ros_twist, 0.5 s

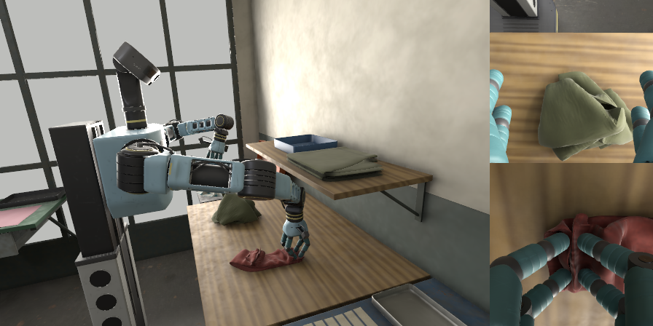R 524 -87 18, 0 0 -100, -100 0 0, 6, tips 19 -9 131, 19 13 131, -19 13 131, -19 -8 131. L 296 310 271, -37 0 -93, 0 100 1, 112, tips 19 66 131, 19 -66 131, -19 -66 131, -19 66 131. Base. Camera 164 -855 589, 24 94 -25, 96 -26 -8

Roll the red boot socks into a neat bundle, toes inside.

right_twist: {linear: {x: -0.005, y: -0.001, z: 0.001}, angular: {x: 0.00, y: 0.00, z: 0.00}}
right_gripper: {position: 0.001}
right_thumb: {thumb_x: 0.000, thumb_y: 0.010, thumb_z: 0.001}
right_index: {index_x: 0.000, index_y: 0.000, index_z: 0.001}
right_middle: {middle_x: 0.000, middle_y: 0.007, middle_z: -0.002}
right_ring: {ring_x: 0.000, ring_y: 0.005, ring_z: 0.000}
left_twist: {linear: {x: 0.000, y: 0.000, z: 0.000}, angular: {x: 0.00, y: 0.00, z: 0.00}}
left_gripper: {position: 0.112}
left_thumb: {thumb_x: 0.000, thumb_y: 0.000, thumb_z: 0.000}
left_index: {index_x: 0.000, index_y: 0.000, index_z: 0.000}
left_middle: {middle_x: 0.000, middle_y: 0.000, middle_z: 0.000}
left_ring: {ring_x: 0.000, ring_y: 0.000, ring_z: 0.000}
cmd_vel: {linear: {x: 0.000, y: 0.000}, angular: {z: 0.000}}
